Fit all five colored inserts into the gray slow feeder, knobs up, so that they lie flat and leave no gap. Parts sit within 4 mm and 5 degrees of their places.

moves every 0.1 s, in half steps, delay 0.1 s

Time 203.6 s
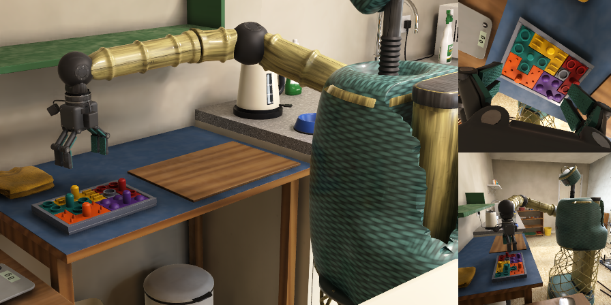C519 R407637644500600500555500584111e512574701

hold
hold
hold
hold
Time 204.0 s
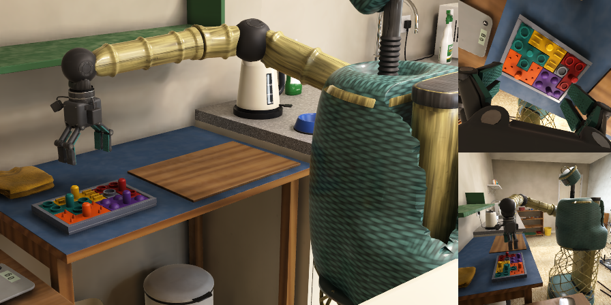C519 R409635643500600500555500584111e514572703

hold
hold
hold
hold
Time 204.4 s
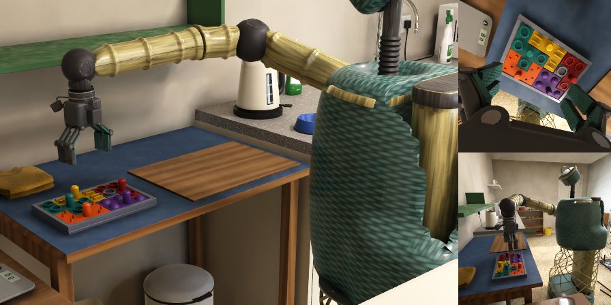C519 R409635643500600500555500584111e514572703

hold
hold
hold
hold
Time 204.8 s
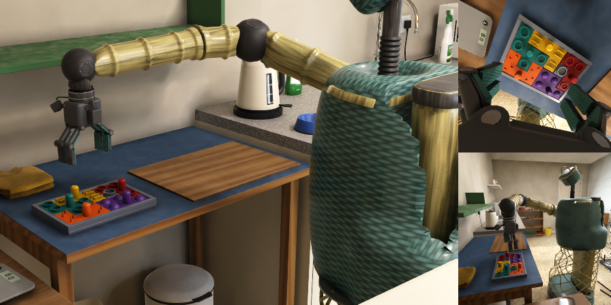C519 R409635644500600500555500584111e514572703

done
